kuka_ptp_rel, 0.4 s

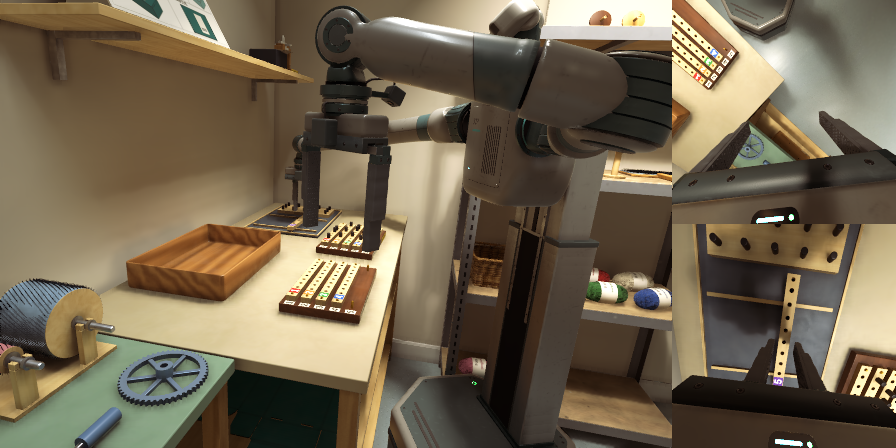R joints 68 70 -76 84 83 -81 -53, 568 -586 854, 0 0 -100, -92 40 0, 36. L joints 97 62 -85 92 -86 101 -119, 603 458 1066, 0 0 -100, -50 87 0, 128. Torso joints 712. Base. Camera 708 1022 1229, -17 -95 -26, -99 16 5

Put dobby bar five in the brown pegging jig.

R: PTP_REL {A1 -0.96, A2 -0.36, A3 -0.25, A4 -0.57, A5 -0.26, A6 1.21, A7 -0.15}
